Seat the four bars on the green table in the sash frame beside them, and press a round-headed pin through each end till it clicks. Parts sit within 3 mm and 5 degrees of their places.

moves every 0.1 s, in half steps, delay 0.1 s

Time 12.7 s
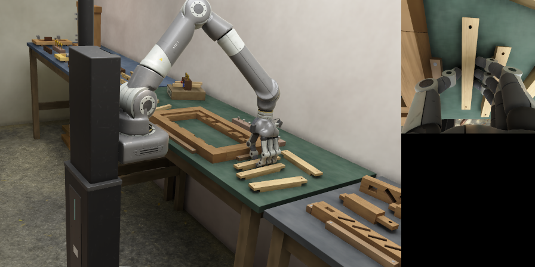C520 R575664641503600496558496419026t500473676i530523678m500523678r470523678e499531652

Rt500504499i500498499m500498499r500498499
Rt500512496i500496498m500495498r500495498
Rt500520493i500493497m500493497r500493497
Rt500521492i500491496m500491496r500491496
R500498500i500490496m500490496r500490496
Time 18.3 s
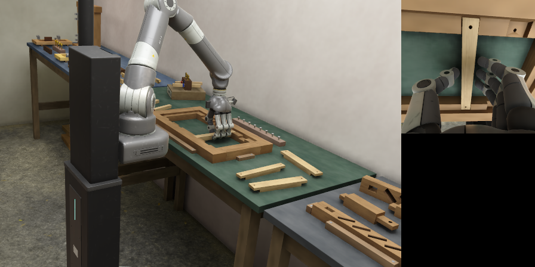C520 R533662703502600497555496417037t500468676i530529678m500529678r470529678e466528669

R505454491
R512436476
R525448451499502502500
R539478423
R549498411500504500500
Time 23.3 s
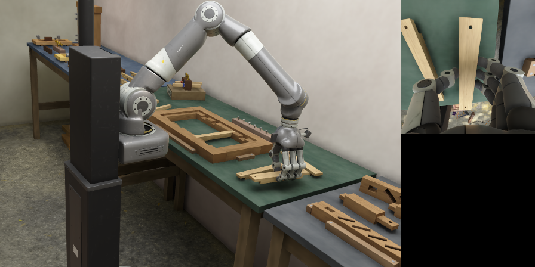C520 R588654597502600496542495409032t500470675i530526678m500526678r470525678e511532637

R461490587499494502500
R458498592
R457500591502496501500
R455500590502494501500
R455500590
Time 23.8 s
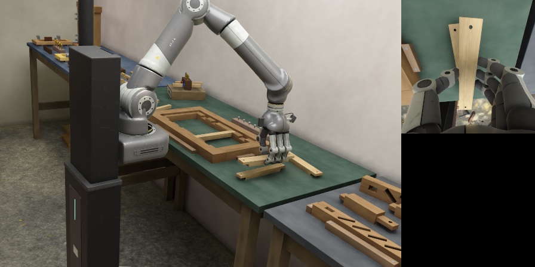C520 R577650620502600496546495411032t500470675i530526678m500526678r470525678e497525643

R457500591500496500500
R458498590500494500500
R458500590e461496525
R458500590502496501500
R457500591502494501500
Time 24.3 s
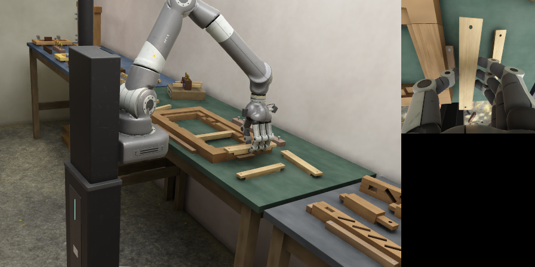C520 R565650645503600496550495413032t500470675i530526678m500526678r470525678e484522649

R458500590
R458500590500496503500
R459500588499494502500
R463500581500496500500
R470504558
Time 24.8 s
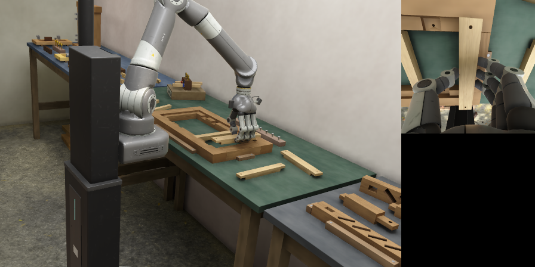C520 R554650670502600496554495416032t500470675i530526678m500526678r470525678e475522654

R483510533502498501500
R493508515
hold
hold
hold
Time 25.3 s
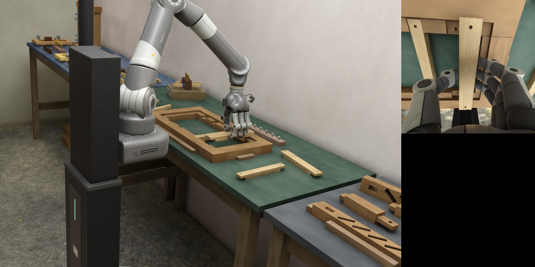C520 R549651679502600496555496417032t500470675i530526678m500526678r470525678e473523657

R495500509
R488502518500498500500
R481504526
R481508526
R488516518
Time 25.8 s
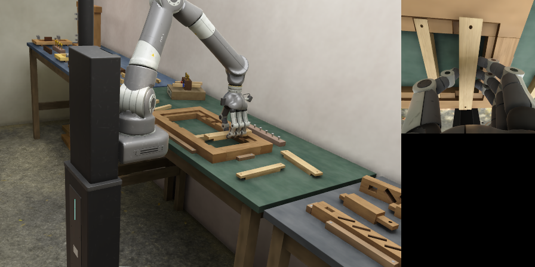C520 R546652683502600496556496417032t500470675i530526678m500526678r470525678e471523658

R497522507
R499522502
R500520500
R500518500
R498516499
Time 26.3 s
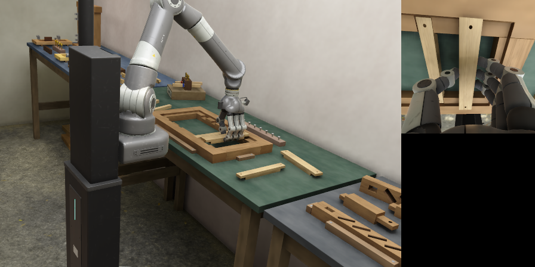C520 R545657685502600496556496417032t500470675i530526678m500526678r470525678e472525662

R498514499
R500514500
R500514500
R501512498
R501506498
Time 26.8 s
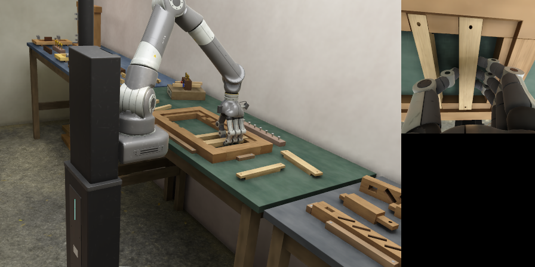C520 R545662685502600496556496417032t500470675i530526678m500526678r470525678e474527664

R500502500
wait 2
Rt500510498i500495499m500495499r500495499
R500500500t500500501i500499500m500499500r500499500
Rt500498500i500502500m500501500r500501500
Rt500498500i500503500m500503500r500503500
Rt500497499i500504500m500504500r500504500
Rt500494500i500507500m500508500r500508500
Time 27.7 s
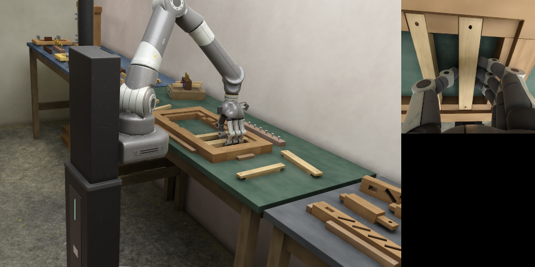C520 R545662685502600496556496417037t500467676i530528678m500528678r470528678e474527664

Rt500495500
Rt500498500
R500498500t500503500i500497500m500497500r500497500
R500486500t500504499i500497499m500497499r500497499
R501472498t500502500i500498500m500497500r500497500
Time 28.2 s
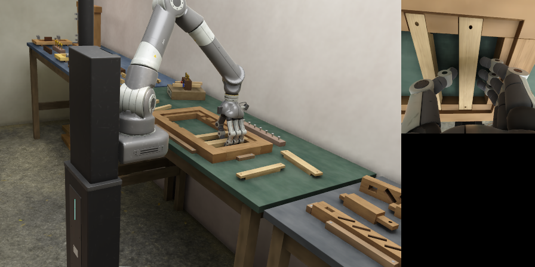C520 R545662685502600496556496417046t500464676i530533678m500533678r470533678e474527664

R504450488t500504500i500498500m500498500r500498500
R510436475t500510498i500495499m500495499r500495499
R524454448500498500500t500501500i500499500m500499500r500499500
R539484421
R547500407
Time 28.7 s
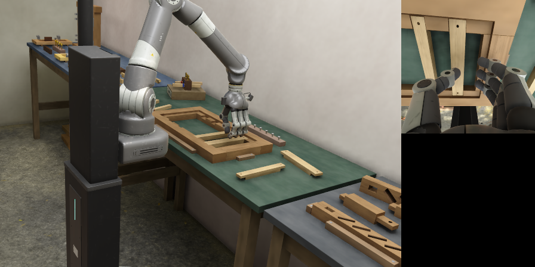C520 R549650677503600497556496417036t500470675i530529677m500529678r470529678e472521655

R547500407t500498501
R545498407
R543500409500498500500
R546500409e534506487
R547500407
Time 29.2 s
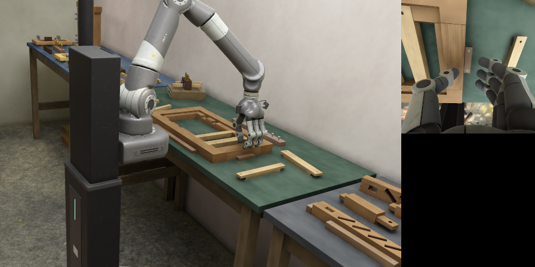C520 R562650651502600497557497418039t500467676i530530678m500530678r470530678e481521649

R545500407
R546500406498500499500
R542508413
R537518427
R524524455
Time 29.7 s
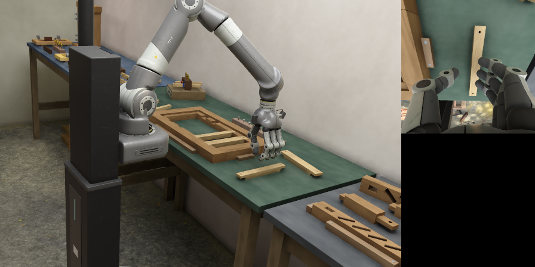C520 R574651625502600497557496418039t500467676i530530678m500530678r470530678e493524644

R508526481
R501518496
hold
hold
hold
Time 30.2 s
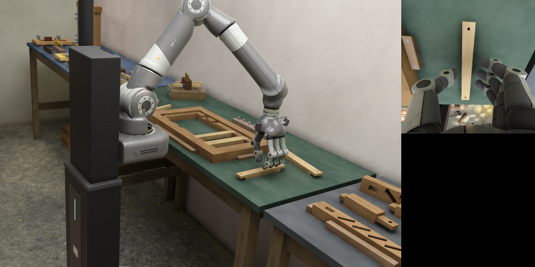C520 R576656621502600496557496418040t500467676i530530678m500530678r470530678e499527644

R499510502
R499522502
R500528500
R500528500t500504500i500496500m500496500r500496500
R500526500t500505500m500495500r500495500
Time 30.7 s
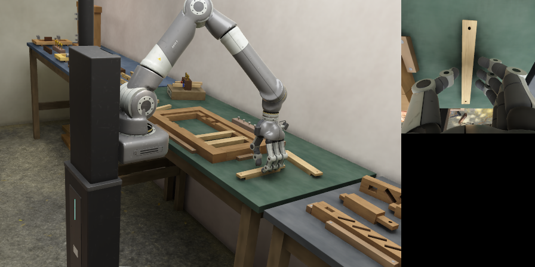C520 R576660621502600496557496418039t500467676i530530678m500530678r470530678e501528644

R499520502t500505500i500496500m500495500
R500510500t500505500i500496500m500495500r500495500
Rt500505500i500496500m500495500r500495500
Rt500505500i500496500m500495500r500495500
Rt500501500i500496500m500495500r500495500
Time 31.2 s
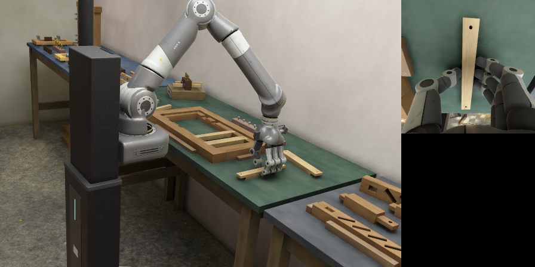C520 R576664621502600496557496418025t500474676i530524678m500523678r470523678e503530645

Ri500496500m500501500r500501500
Rt500505498i500499499m500498499r500498499
Rt500513496i500497499m500495498r500495498
Rt500520493i500493498m500490497r500490497
R500498500t500520492i500491497m500489496r500490496
R500486500t500519493i500490497r500489497
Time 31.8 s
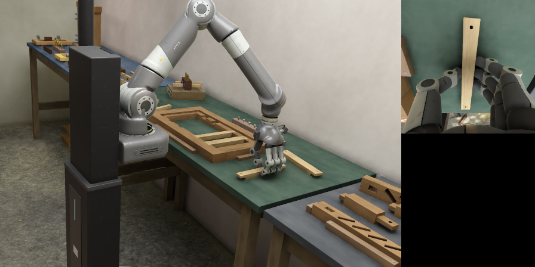C520 R576664621502600496557496418022t500476676i530522678m500522678r470522678e503530645

R499468502
R495444506t500518493
R490428518
R475446547
R458478577
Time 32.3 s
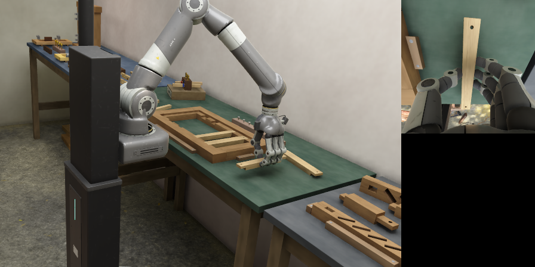C520 R575653623503600497557495418022t500477675i530522678m500522678r470521678e496525643

R451496589
R450500590
R450500590
R450500590
R450500590e460496521
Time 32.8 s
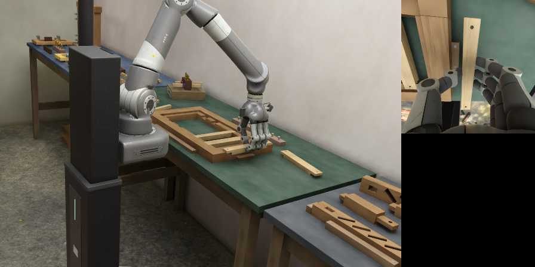C520 R562650647503600496557495418022t500477675i530522678m500522678r470521678e482520647

R450500590
R450500590500502500500
R450500590
R450500590
R450500590502500501500
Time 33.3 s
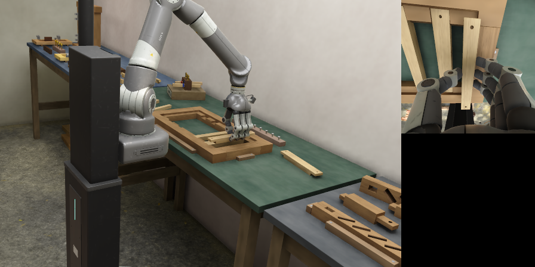C520 R548650672503600496556495417022t500477675i530522678m500522678r470521678e471520653

R450500590
R451500589
R451500592
R450500590
R451500589502502501500
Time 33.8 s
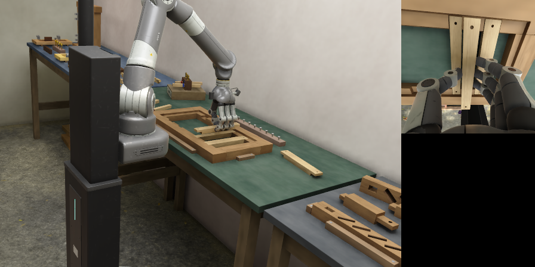C520 R534650698503600496556495417022t500477675i530522678m500522678r470521678e464522660

R451500589
R453500586
R457500576
R470504553
R484508529
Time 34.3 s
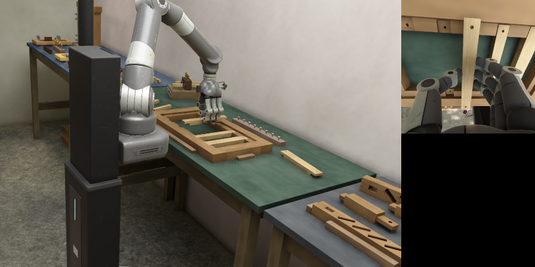C520 R520650722502600496555495417022t500477675i530522678m500522678r470521678e457527669

R496508512
hold
hold
hold
hold
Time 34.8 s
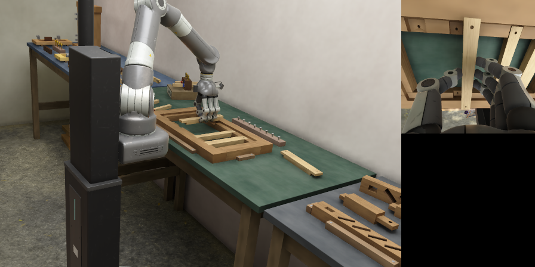C520 R518651726502600496555496417022t500477675i530522678m500522678r470521678e456529671

R492500509
R485500521
R480506528500498500500
R480514528
R489520517e489516520
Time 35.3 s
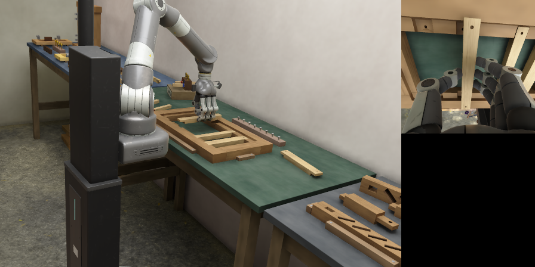C520 R516652730502600497556496417022t500477675i530522678m500522678r470521678e455530672

R498524506
R500524500
R501520498
R501518498
R500518500
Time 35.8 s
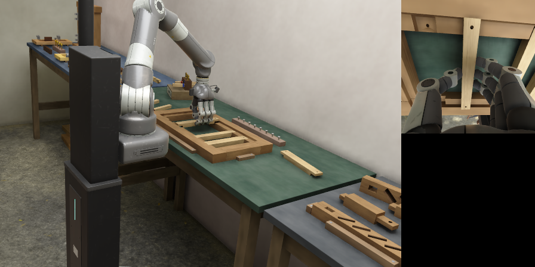C520 R514658732502600496556496417022t500477675i530522678m500522678r470521678e454534677

R500518500r500488496
R498514499
R498508499
R500502500
hold
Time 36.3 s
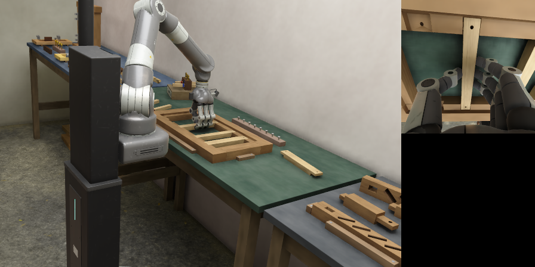C520 R514662732502600497556496417022t500477675i530522678m500522678r470521678e455535678

hold
R500500500t500509497i500495498m500494498r500494498
R500498500t500501500i500499500m500499500r500499500
Rt500499500i500502500m500502500r500502500
Rt500498500i500503500m500503500r500503500
Rt500497500i500504500m500504500r500504500
Rt500494500i500506500m500506500r500507500
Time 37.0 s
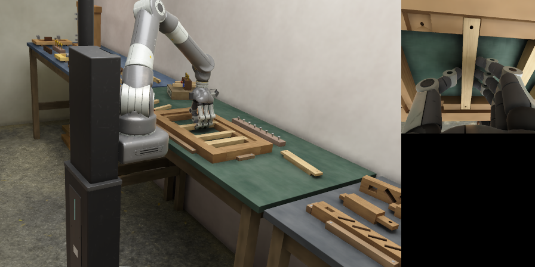C520 R514662732502600497556496417026t500474676i530524678m500524678r470523678e455535678

hold
hold
R500498500t500499500i500499500m500501500r500500499
R500486500t500493500i500506500m500506500r500506500
R501470498m500506500
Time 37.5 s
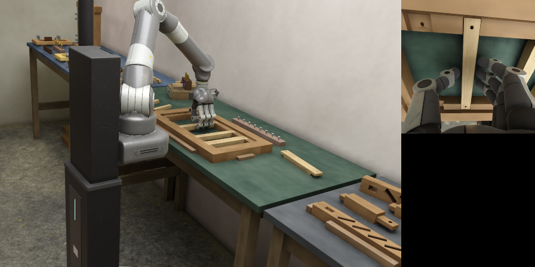C520 R514662732502600497556496417037t500469676i530529678m500529678r470529678e455535678

R510448490500496500500
R526438477500490500500
R551458459500480500500
R572486443500472500500
R583500436499468502500
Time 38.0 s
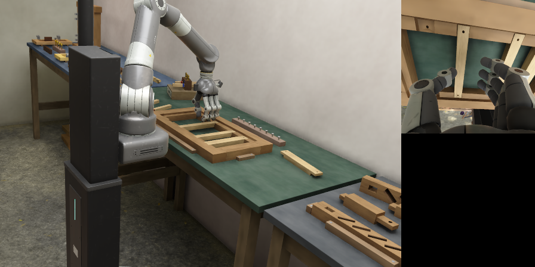C520 R520650727503600497563496423050t500462676i530535678m500535678r470535678e457529671

R583500433499468502500
R580500434500468500500
R580500434500468497500
R581500435498468499500
R581500435500468500500
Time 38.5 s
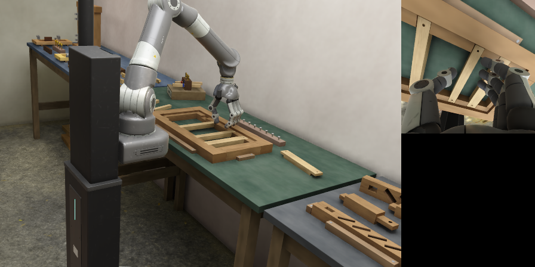C520 R543650709504600498584496446050t500462676i530535678m500535678r470535678e471527665

R583500433500468500500
R583498433500468500500
R581500435500468500500
R581500435501468498500
R580500434501468498500
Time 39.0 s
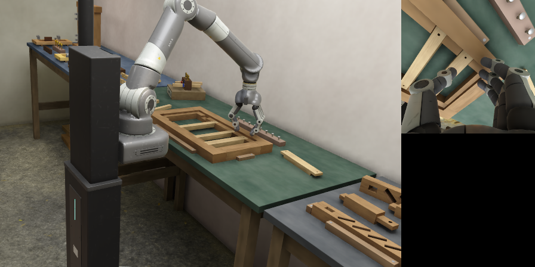C520 R566650690504600499597496475050t500462676i530535678m500535678r470535678e486528659

R580498434500470500500
R581500435498468499500
R583500436500468497500
R583500433501468498500
R581500435501468498500
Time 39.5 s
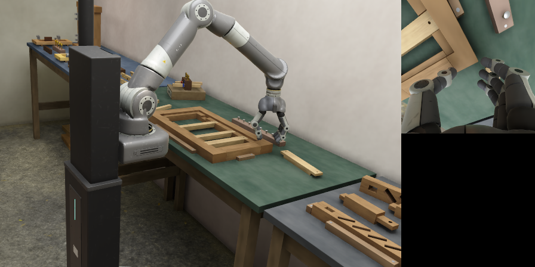C520 R589650672504600500600496506050t500462676i530535678m500535678r470535678e502532652

R581500435500468500500e557530474
R580500436500468500500e557534474
R575508440501470498500
R564518447501476498500
R539526468500486497500
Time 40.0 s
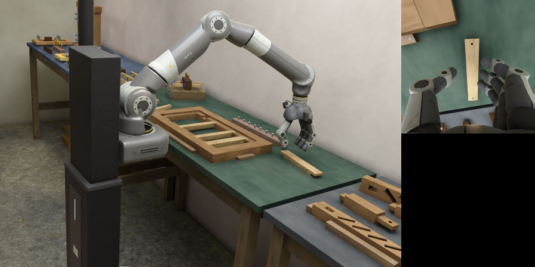C520 R611650654503600502593496536050t500462676i530535678m500535678r470535678e519542644

R513528490500494497500
R500516500
R500504500500500500500
hold
R500500500
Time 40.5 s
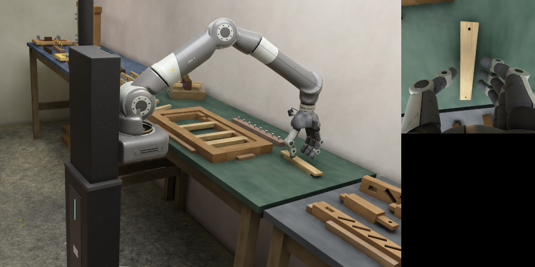C520 R617655650504600502590495542050t500462676i530535678m500535678r470535678e524546641

R497502500
R498510499
R500520500
R500528500
R500530500t500505500i500496500m500495500r500495500
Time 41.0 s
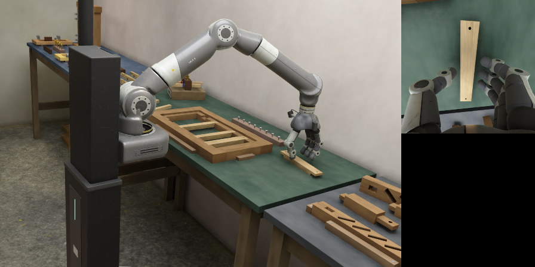C520 R616658650504600502591496542050t500462676i530535678m500535678r470535678e525547641

R500526500t500506500i500495500
R500520500i500495500m500495500r500495500
R499510502t500506500i500495500m500495500r500495500
R499502502t500506500i500495500m500495500r500495500
Rt500506500i500495500m500495500r500495500
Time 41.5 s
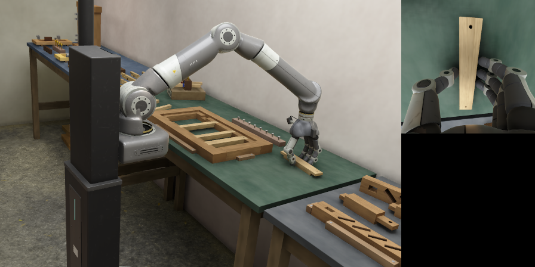C520 R617664650504600502591496542038t500468676i530530678m500529678r470530678e526549642

Rt500500499i500499500m500499500r500499500
Rt500508498i500497499m500496499r500496499
Rt500516495i500493498m500493498r500493498
Rt500522493i500490497m500490497r500490497
Rt500520493
R500498500t500520493i500489497m500488497r500488497
R500486500
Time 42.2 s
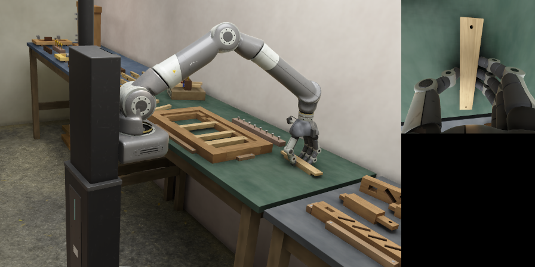C520 R616664650504600502591496542032t500471676i530527678m500527678r470527678e526549642

R500468500
R493442505498502499500
R484428513500506500500
R458446536500516500500
R433478557499526502500
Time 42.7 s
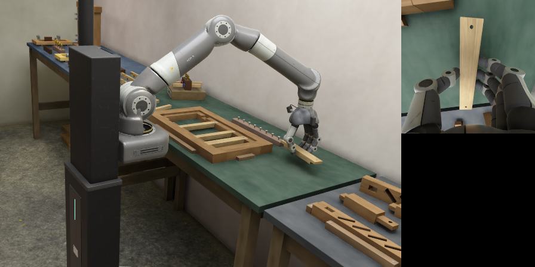C520 R614651652505600502592495539032t500471676i530527678m500527678r470527678e522544642

R420494569499530502500
R419498571500530500500
R420500566500530500500
R420500566499528502500
R420500569499528502500
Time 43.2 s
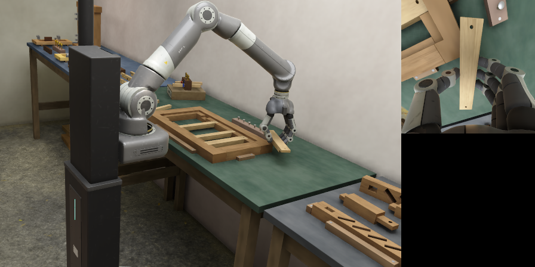C520 R592650670505600501599495511032t500471676i530527678m500527678r470527678e505534651

R420500569500530500500
R419500568500530500500e444488531
R420500566499530502500e445492530
R420500569500528503500e447492527
R422498568502528501500
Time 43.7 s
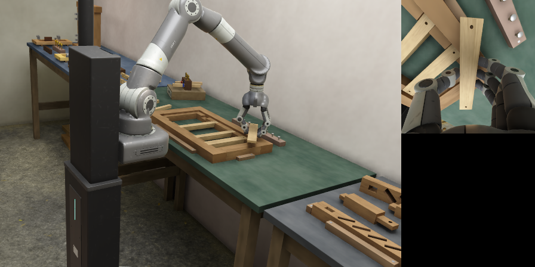C520 R569650690505600499598495482032t500471676i530527678m500527678r470527678e489529659

R420500566500530500500
R420500566499530502500
R422500568499528502500
R422500568500528500500
R420500566500530500500
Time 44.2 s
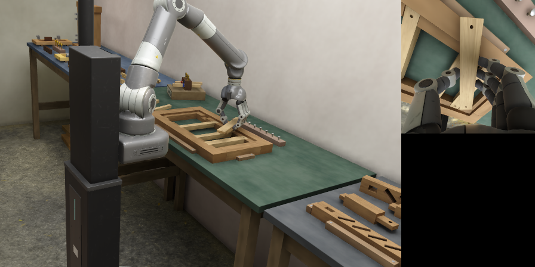C520 R547650709504600498589495456032t500471676i530527678m500527678r470527678e475528665

R420498569502530501500
R423498569502528501500
R422500568499528502500
R419502568499530502500
R420500566500530500500
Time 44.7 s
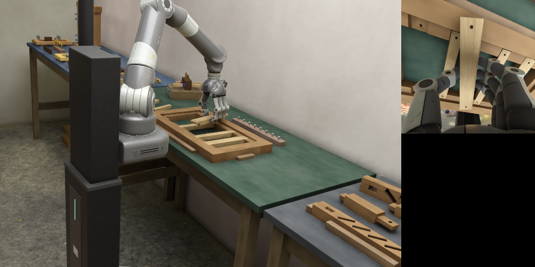C520 R525650728503600496573495432032t500471676i530527678m500527678r470527678e462530671

R425500563500528500500
R433500557502524501500
R452506541502516501500
R474508523502510501500
R491506508
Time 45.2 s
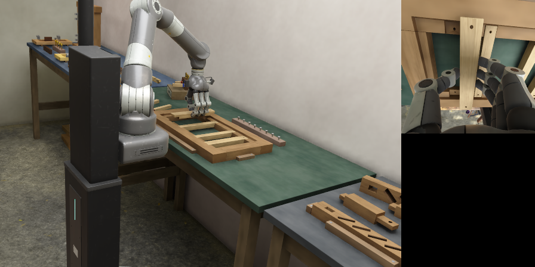C520 R507651743502600496556495417032t500471676i530527678m500527678r470527678e452534677

hold
R501500498500500500500
hold
R499500502
R494500508
R488500518
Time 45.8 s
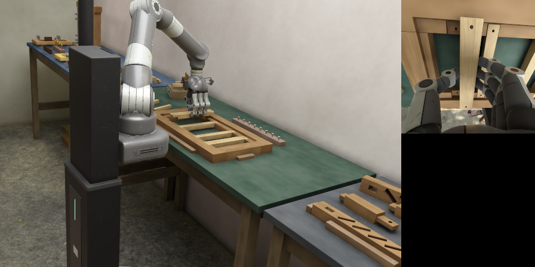C520 R507651743502600496555496417032t500471676i530527678m500527678r470527678e451535678

R481502526
R480508528
R488516518
R495520509
R499522502
